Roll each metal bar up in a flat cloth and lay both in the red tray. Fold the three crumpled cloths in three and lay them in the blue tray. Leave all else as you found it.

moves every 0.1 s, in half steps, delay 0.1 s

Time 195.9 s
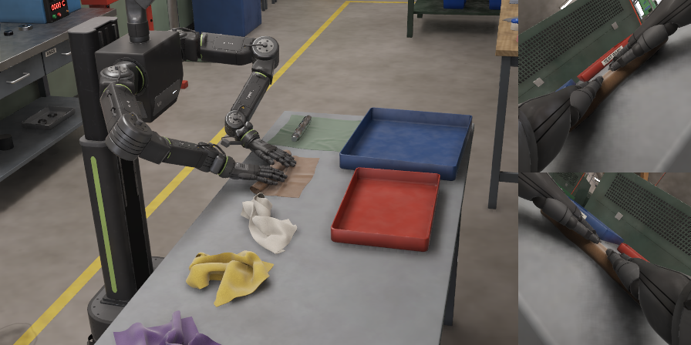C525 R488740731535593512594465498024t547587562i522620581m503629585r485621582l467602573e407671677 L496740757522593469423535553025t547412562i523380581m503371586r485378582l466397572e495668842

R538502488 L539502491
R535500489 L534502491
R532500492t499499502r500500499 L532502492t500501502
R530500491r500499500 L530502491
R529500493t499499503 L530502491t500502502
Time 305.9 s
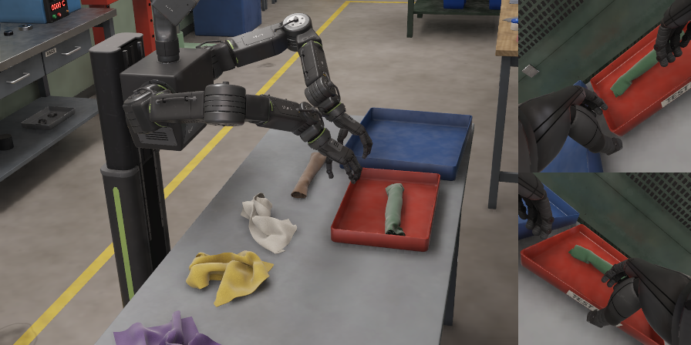C525 R544712691507599511595497469052t512507605i518571605m503572605r489572602l477574592e471640641 L555712726499599488405503530052t513493604i518428605m503429606r490428602l477426591e521642808

R448508554501498503500t500501500i500499500r500499500l500499500 L446508555i500501500l500501500e484502552
R448510554l499501499 L448510556501500503500
R448512556501498503500 L446512555
R446514555l500500499 L446514555503498503500
R444514554501498503500m500499500l500499500e520502524 L444516554t500499500r500501500
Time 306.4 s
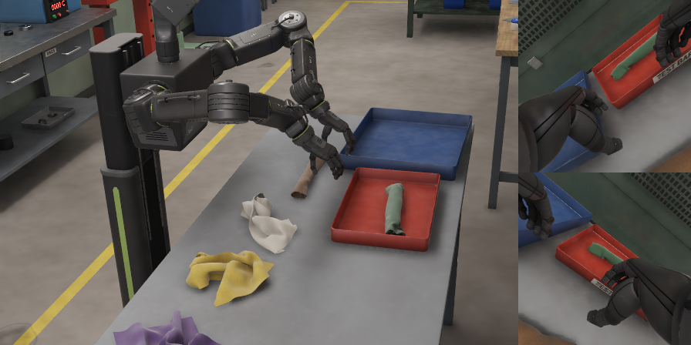C525 R533714703505599511595498470051t512508605i518571605m503572605r489571602l476575591e474640644 L544714737498599488405502530051t513493604i518429605m503429606r490428602l477427591e517643819

R445516552e521502527 L443518552
R445518552 L443518552501500503500
R445520552501500503500 L441520551501500503500
R446520549 L444520548e476534551
R461514535501498503500 L459514535501500503500e481532538
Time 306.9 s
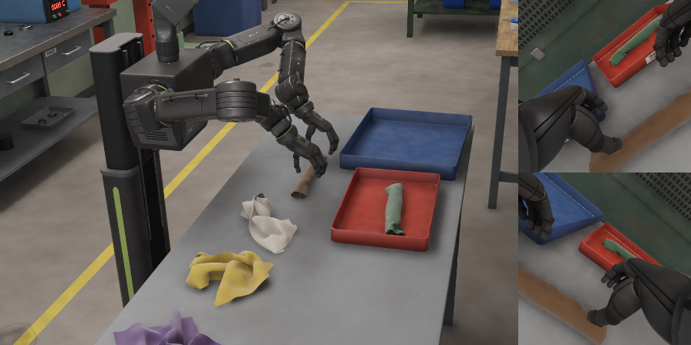C525 R522718713504599512596500470050t512508605i518571605m503571605r489571602l476573591e478641649 L532717748497599488404500529051t513492604i518429605m503429606r490429602l477427591e513646830

hold
hold
hold
hold
hold
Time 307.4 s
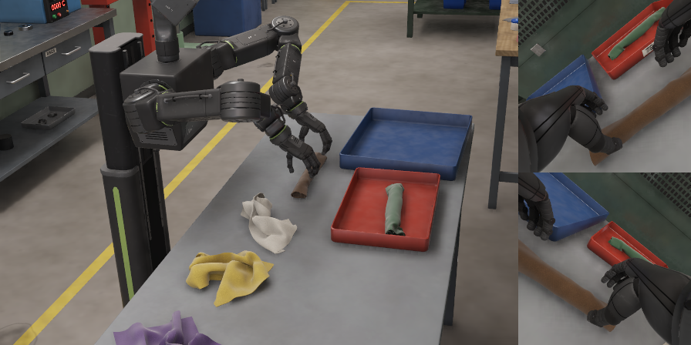C525 R519719717503599512596501471050t512508605i518571605m503571605r489571602l476573591e480642652 L529719751496599489404499529051t513492604i518429605m503429606r490429602l477427591e511650835

hold
hold
R497500497 L497500497
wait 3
L498498499
hold
hold
R497506501l500499500 L498508499m500501500
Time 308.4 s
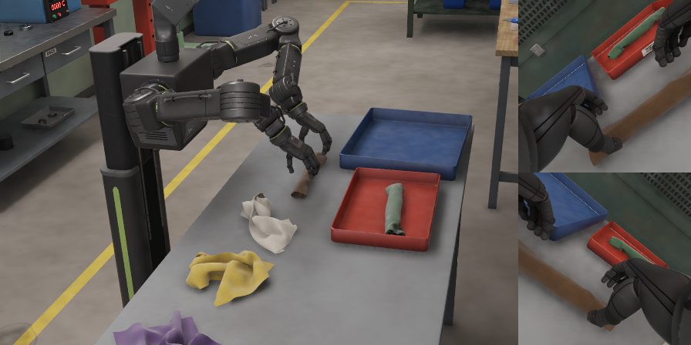C525 R519719717503599512596501471050t512508605i518571605m503571605r489571602l476573591e480642651 L529719751496599489404499529051t513492604i518429605m503429606r490429602l477427591e511650835

R497516501 L497516501
R497522501 L497524501
R497526501t500501500i500499500r500499500 L497526501t500499500l500501500
R495526502m500499500 L496526500500498500500i500501500
R495526502m500500501 L496526500i500500499r500501500
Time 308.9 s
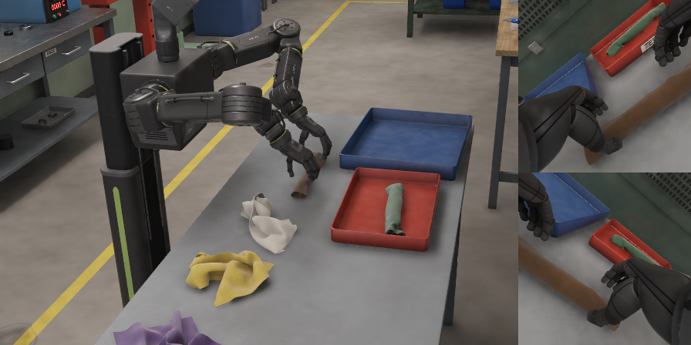C525 R519723717503599512596501471050t512508605i518570605m503571605r489571602l476572591e481645652 L529723751496599489404499529050t513492604i518429605m503429606r490429602l477428591e511652834

R495526502499500497500m500499500e509514510 L496526500i500501500
R497526501i500499500 L497526501t500499500
R497526501m500499500 L497526501499500497500m500501500
R497526501 L497524503
L497518501
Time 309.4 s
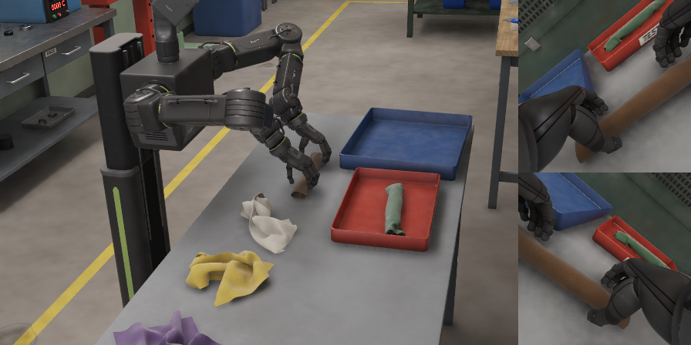C525 R518728717504599512596500471048t512509605i518569605m503570605r489570602l476572591e482648653 L528728751496599489404500529048t513491605i518430605m503430606r490430602l477428591e512655833

Le503498497
hold
hold
hold
hold
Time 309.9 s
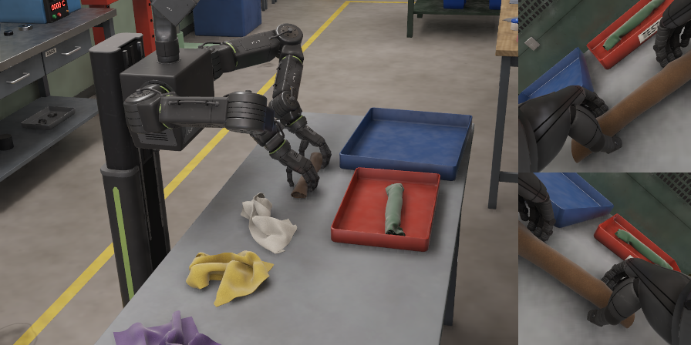C525 R518730717504599512596500471048t512509605i518569605m503570605r489570602l476572591e483650654 L528730752497599488404500529048t513491605i518430605m503430606r490430602l477428591e513656833

Rt500505500i500494500m500494500r500494500l500493500 Lt500495500i500505500m500506500r500506500l500507500
Rt500511500i500489500m500489500r500489500l500488500 Lt500489500i500511500m500512500r500511500l500512500
Rt500512500m500489500r500489500 Lt500489500i500512500r500511500
Rt500506500i500497500m500499500r500494500l500495500 Lt500494499i500503499m500502499r500506500l500504500
Rt500499500i500499500m500498500r500499500l501498500 Lt501485496i500507498m500504498r500506500l500504500
Rt500500499r500498500l501498500 Lt502477493i500511497m500506498r500505500l500505500
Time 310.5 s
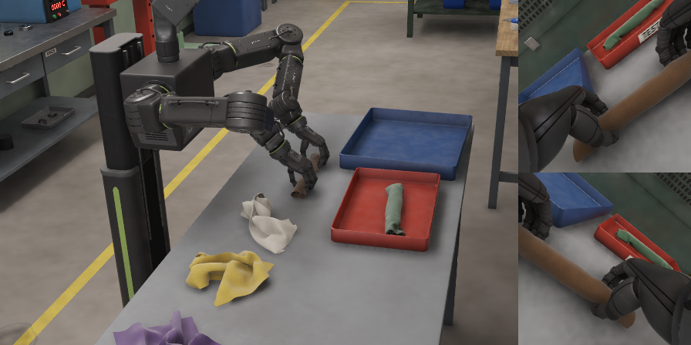C525 R518730717504599512596500471029t513519605i518560605m503561605r489559602l476561591e483650654 L528730752497599488404500529028t513481604i518440605m503440605r490440602l477439592e513656833

Rt501509498i500494499m500495499r500494500l500495500 Lt502478493i500512497m500508498
Rt502519495i499490498m500494498
Rt502523493i499487497m500493498 Lt502479493i499511497r500504499
Rr500498500l500498500 Li499512498
Rt502521493m501493498 Lt502478492i499512497m500506498r500504499l501501500
